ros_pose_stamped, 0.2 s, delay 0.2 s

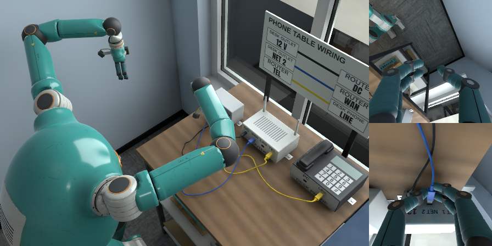R 615 -17 45, 30 9 -95, -18 98 3, 7, tips 0 -12 145, 12 12 147, -12 12 147. L 438 365 134, 0 -1 -100, 56 83 -1, 28, tips 0 23 146, 12 -22 147, -12 -22 146. Base. Camera -48 -783 1175, 37 54 -76, 78 -62 -7
right_pose: {position: {x: 0.6154, y: -0.0167, z: 0.0449}, orientation: {x: -0.086, y: 0.983, z: 0.030, w: 0.157}}
right_gripper: {position: 0.0069}
right_thumb: {thumb_x: 0.0000, thumb_y: -0.0120, thumb_z: 0.1446}
right_index: {index_x: 0.0115, index_y: 0.0117, index_z: 0.1467}
right_middle: {middle_x: -0.0115, middle_y: 0.0124, middle_z: 0.1468}
left_pose: {position: {x: 0.4379, y: 0.3646, z: 0.1338}, orientation: {x: 0.294, y: 0.956, z: -0.006, w: 0.002}}
left_gripper: {position: 0.0275}
left_thumb: {thumb_x: 0.0000, thumb_y: 0.0228, thumb_z: 0.1456}
left_index: {index_x: 0.0115, index_y: -0.0216, index_z: 0.1465}
left_middle: {middle_x: -0.0115, middle_y: -0.0220, middle_z: 0.1464}
base: {forward: 0.0000, left: 0.0000, turn_left: 0.000}

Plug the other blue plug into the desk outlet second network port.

right_pose: {position: {x: 0.6205, y: -0.0159, z: 0.0461}, orientation: {x: -0.077, y: 0.988, z: 0.021, w: 0.132}}
right_gripper: {position: 0.0000}
right_thumb: {thumb_x: 0.0000, thumb_y: 0.0102, thumb_z: 0.1329}
right_index: {index_x: 0.0115, index_y: -0.0075, index_z: 0.1381}
right_middle: {middle_x: -0.0115, middle_y: -0.0067, middle_z: 0.1379}
left_pose: {position: {x: 0.4380, y: 0.3645, z: 0.1338}, orientation: {x: 0.295, y: 0.956, z: -0.006, w: 0.002}}
left_thumb: {thumb_x: 0.0000, thumb_y: 0.0236, thumb_z: 0.1456}
left_index: {index_x: 0.0115, index_y: -0.0223, index_z: 0.1462}
left_middle: {middle_x: -0.0115, middle_y: -0.0221, middle_z: 0.1461}
